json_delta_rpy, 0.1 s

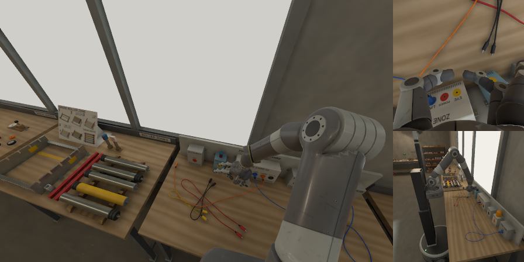R 550 58 104, 8 14 -99, 39 91 16, 17, tips 0 -21 158, 30 124 157, 0 19 160, -30 125 157. Base. Camera 23 175 899, 75 17 -64, 22 -98 0

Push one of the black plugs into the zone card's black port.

{"arm": {"position": {"x": -2.8, "y": 21.0, "z": -1.9}, "rotation": {"roll": -1.1, "pitch": 0.6, "yaw": -2.5}}}
